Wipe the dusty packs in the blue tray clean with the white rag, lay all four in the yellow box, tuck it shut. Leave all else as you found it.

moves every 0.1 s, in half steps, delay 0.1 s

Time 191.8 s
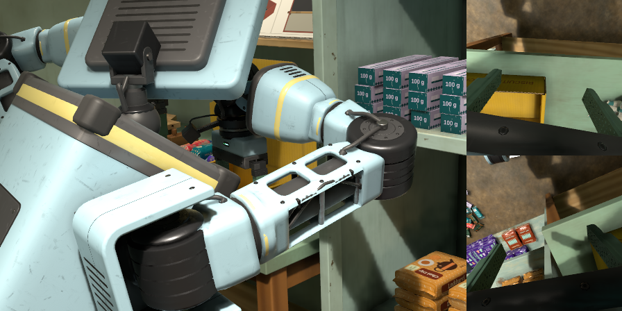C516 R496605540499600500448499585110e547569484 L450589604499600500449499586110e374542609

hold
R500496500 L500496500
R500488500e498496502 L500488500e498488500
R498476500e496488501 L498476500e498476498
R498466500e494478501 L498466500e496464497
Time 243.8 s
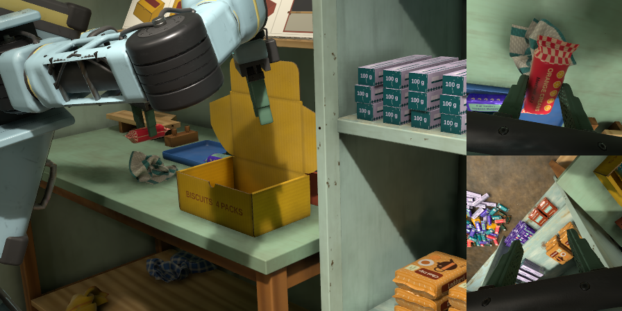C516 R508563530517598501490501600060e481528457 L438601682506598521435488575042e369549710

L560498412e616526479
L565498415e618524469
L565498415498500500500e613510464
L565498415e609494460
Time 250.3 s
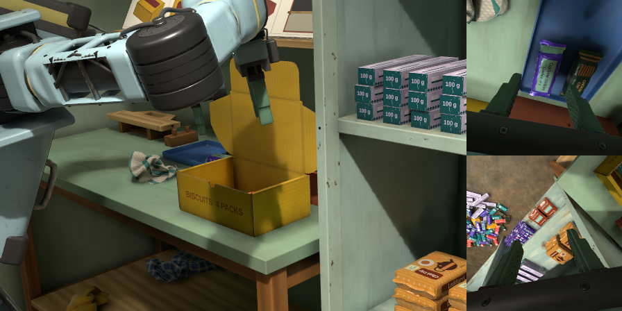C516 R508564530517598501490501600060e481528457 L480606694513598488570500572060e395546706

L531576482500498500500e537526483
L522568487500498500495
L512562490
L507552493500500500495
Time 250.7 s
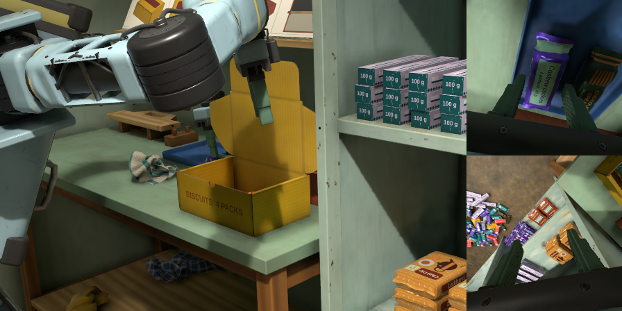C516 R508564530517598501490501600060e481528457 L486622691512599488569500572050e402552702

L505530497
L502510498500500498495
L500500500
hold
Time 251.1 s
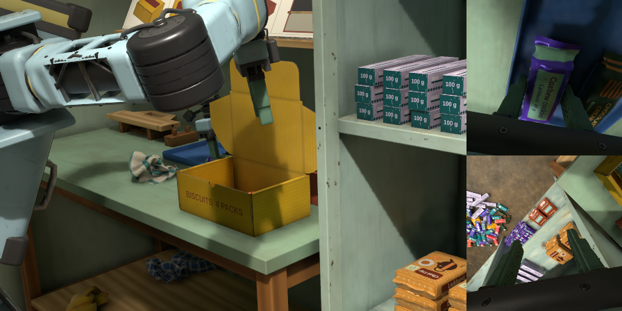C516 R508564530517598501490501600060e481528457 L486628690513598488569500572044e404556701

L500500502500500500495
hold
L500494500500500500505
L498464498500498500500
L493432495500494500500
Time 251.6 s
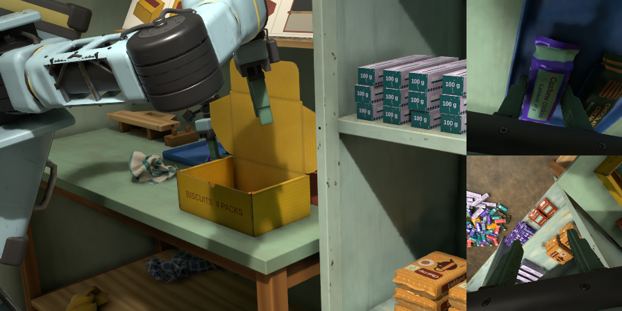C516 R508564530517598501490501600060e481529457 L486628690513598488569500572043e404555701

L471424479500484500500
L447436464498474502500e448466525
L434452454498466502500e442470524
L433460447498464502500
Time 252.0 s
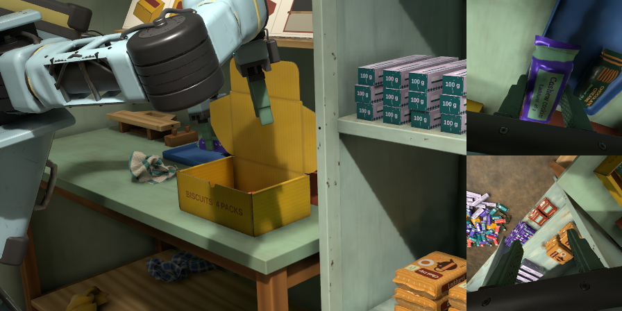C516 R508564530517598501490501600060e481528457 L480613686514598490560500580043e397549705

L434470442498464502500
L439472438498464500500
L439478432498464502500
L440482430500464502500
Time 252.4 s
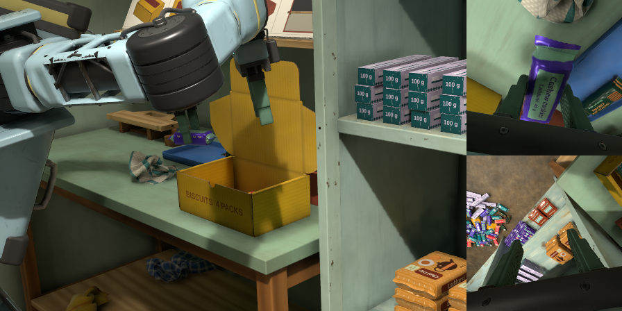C516 R508564530517598501490501600060e481528457 L466606674517598494536500593043e386546708

L450484430500464502500
L462484430498464502500e519492497
L483488427498464502500e542500492
L503490426498464502500e567506482
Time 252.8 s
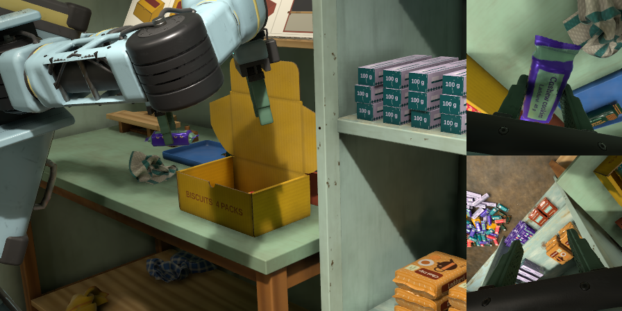C516 R508564530517598501490501600060e481528457 L455602659518598499509500600043e385545709

L525494425500464502500e589510473
L544496426500464502500e601510463
L555498427500462500500e602510453
L561498432500462500500e597508446
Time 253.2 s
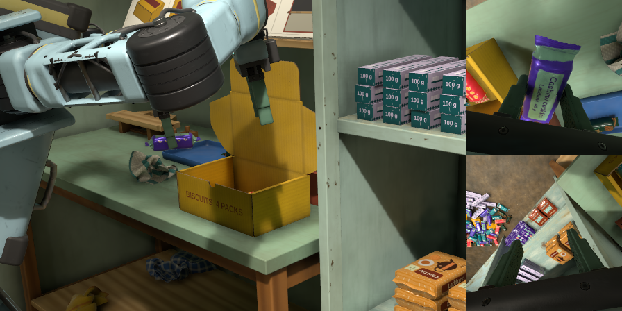C516 R508564530517598501490501600060e481528457 L459601643517599503482500598043e403547703

L564500437500464500500
L568500439498464500500
L573500444498464498500
L573502448500466498500
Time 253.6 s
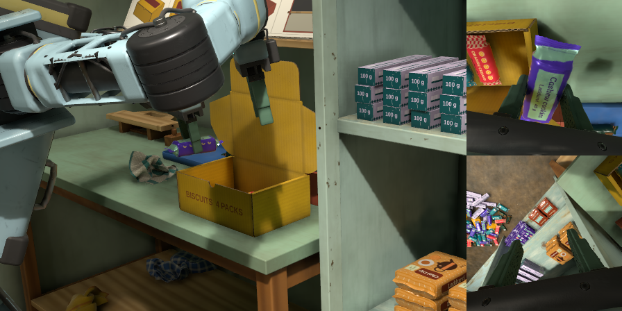C516 R508564530517598501490501600060e481528457 L473600629515599508455500589043e423549690

L563502457500470500500
L549500469500476500500
L527500482
Le507492493
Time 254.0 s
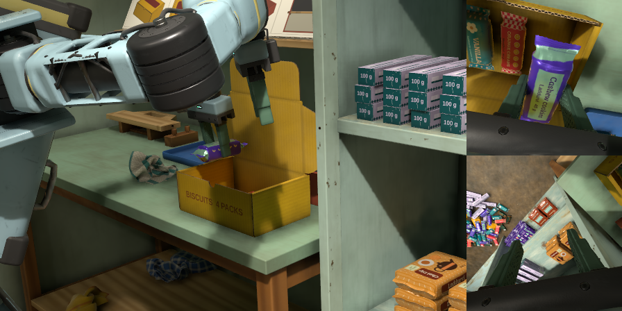C516 R508564530517598501490501600060e481528457 L487601619513599511436500577043e435550677

hold
hold
L500532500
L500566500500498500500
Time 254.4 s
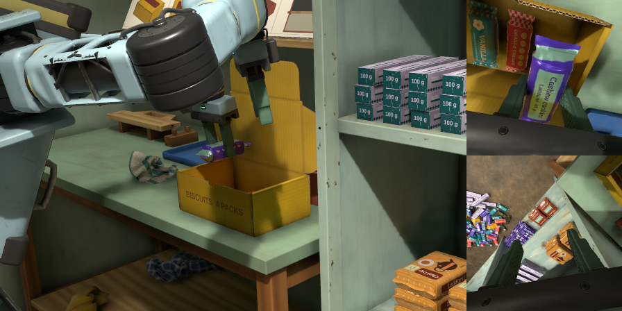C516 R508564530517598501490501600060e481528457 L488601618513598511435500576043e436549676

L500584502
L500584500
L498572500
L498556500e497522493
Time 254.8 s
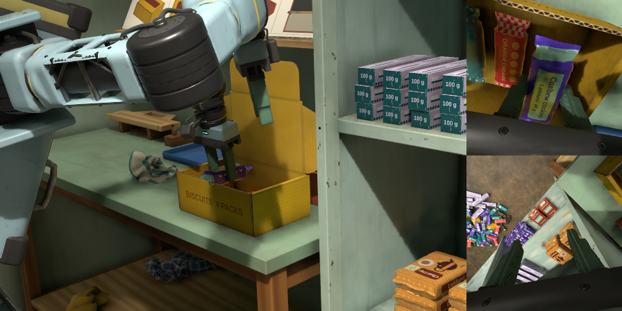C516 R508564530517598501490501600060e481528457 L488617619513599511434500576043e435558674

L500542500
L500534500500500500510
L500518500500500500509
L500506500
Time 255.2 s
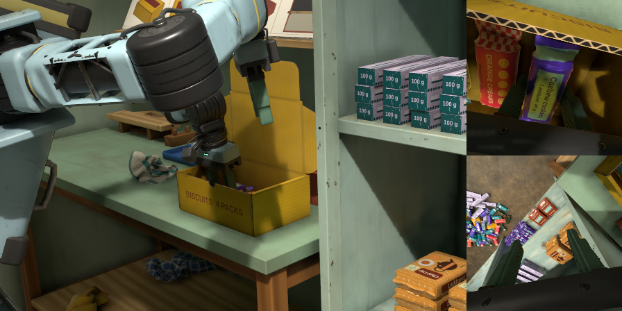C516 R508564530517598501490501600060e481528457 L488627619513598511435500576043e434563673

hold
hold
hold
L500470500
L500436500
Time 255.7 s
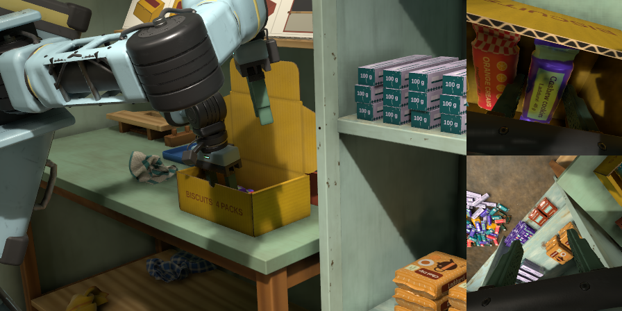C516 R508564530517598501490501600060e481528457 L488628619513599511435500576052e434563673

L502412500
L498408502500502500500e506448513
L482416515502510500500
L463434531504518501500
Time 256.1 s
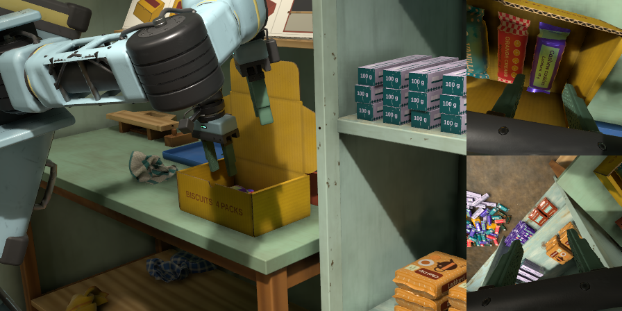C516 R508564530517598501490501600060e481528457 L487609619514598511436500577052e435555675

L445462544506526501500
L433486553506532501500
L431498558506534501500
L432500561506536499503
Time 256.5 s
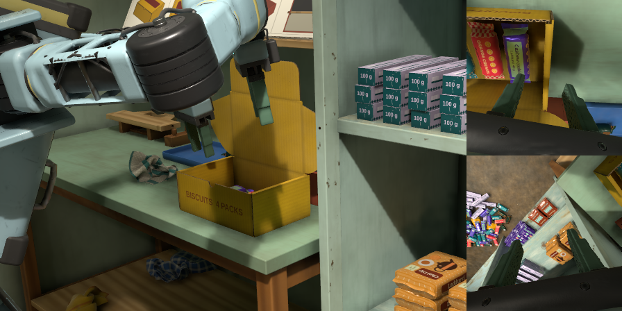C516 R508564530517598501490501600060e481528457 L475602629516598512453497588052e427549686

L438500563508536499500e425484557
L441500568508534501504e419480555
L451500571506534501500e412484549
L460502575506534501503e409488543
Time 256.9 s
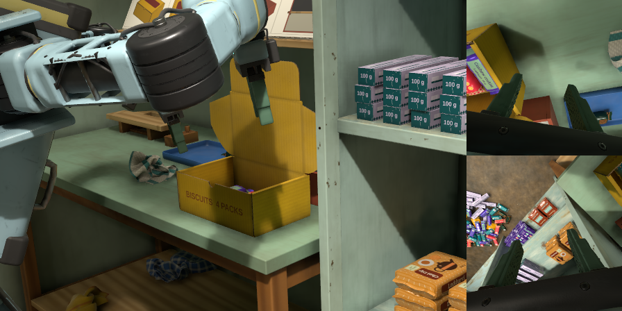C516 R508564530517598501490501600060e481528457 L462602644520597513478492597058e410546699

L479502576508534499500e418488534
L497504574508534499500e432488524
L521504574508534499500
L542502573508534499500
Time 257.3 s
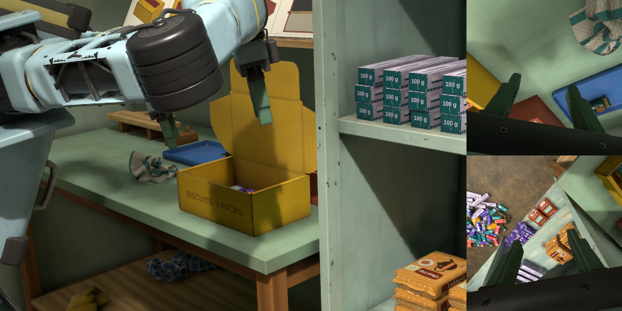C516 R508563530517598501490501600060e481529457 L458602660523597512504487599061e392544707

L552504571508534499500
L558504571508536499500
L558504573508536499500
L555504575508534499500
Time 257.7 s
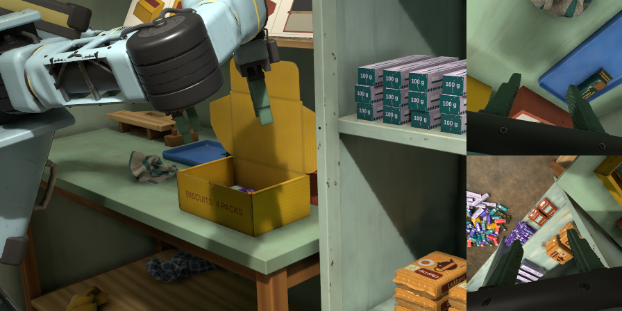C516 R508564530517598501490501600060e481528457 L470603675526596510530482594061e389543708

L551504576508534499500
L549506576508536499500e510496498
L549506578506536499500e517494496
L547504576509534497500
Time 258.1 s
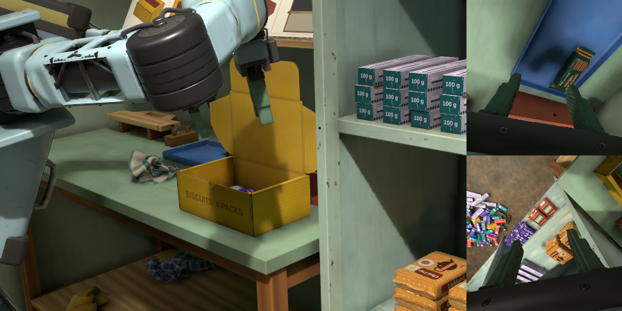C516 R508564530517598501490501600060e481528457 L481604692528596508553478582061e391543708

L539504564508528499500
L529502549506522499500
L516500527
L505500509
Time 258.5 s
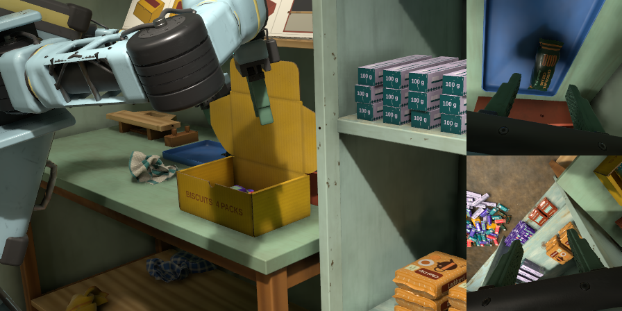C516 R508564530517598501490501600060e481529457 L489605704530595506567474569061e395543706

hold
L500500500500500500500
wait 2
L515534492500500500497
L530566486500500500496
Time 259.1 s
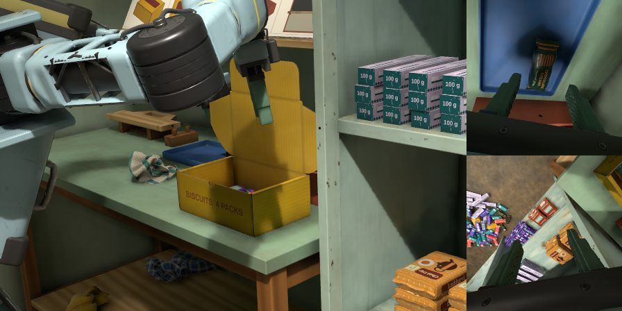C516 R508564530517598501490501600060e481529457 L489605705530595506567474569061e396543706

L534578489
L529568494500500498495
L520560499e529522482
L516548502500500500495
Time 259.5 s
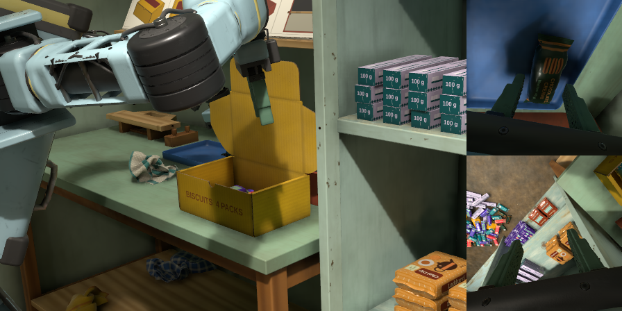C516 R508564530517598501490501600060e481529457 L496622702530595506568474569052e404550702

L510528503
L502512500500500500495
hold
L500498500502500500495
